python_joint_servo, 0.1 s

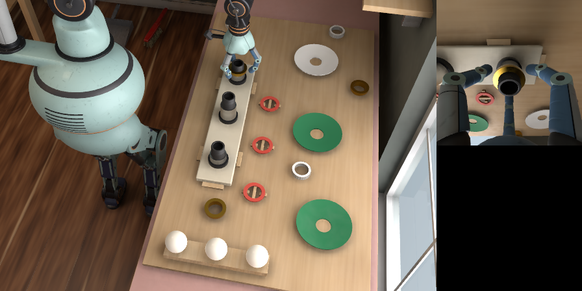R joints 76 37 118 18 24 -64, 81 -426 81, 0 0 -100, 88 -47 0, 67, tips 0 -41 146, 36 21 147, -36 21 146. Torso joints 283. Base. Camera -1001 -625 1187, 57 14 -81, 23 -97 -1
arm.servo_j([1.320, 0.654, 2.051, 0.312, 0.420, -1.112])
arm.gripper.move(0.067)
arm.move_thumb(0.000, -0.041, 0.146)
arm.move_index(0.036, 0.021, 0.147)
arm.move_middle(-0.036, 0.021, 0.146)
torso.move(0.283)
base.move(0.000, 0.000, 0.000)

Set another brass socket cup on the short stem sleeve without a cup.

arm.servo_j([1.322, 0.636, 2.054, 0.303, 0.433, -1.104])
arm.move_index(0.037, 0.021, 0.147)
arm.move_middle(-0.036, 0.020, 0.146)
